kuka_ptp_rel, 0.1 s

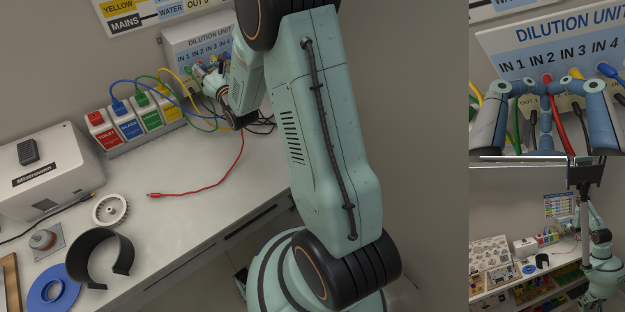R joints 9 36 125 -6 -73 134, 626 -79 221, 100 -6 -6, -8 -75 -66, 3, tips 0 -8 131, 9 4 131, -10 4 131. Torso joints 307. Base. Head -32 58. Camera 29 174 695, 45 -28 -85, -53 -85 0

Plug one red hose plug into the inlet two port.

PTP_REL {A1 0.08, A2 -0.02, A3 0.30, A4 -0.08, A5 -0.27, A6 -0.01}
GRIP(28.6)
SET_thumb({thumb_x 0.0, thumb_y 0.0, thumb_z -1.1})
SET_index({index_x 1.8, index_y 1.6, index_z 0.2})
SET_middle({middle_x -1.3, middle_y 1.5, middle_z 0.3})
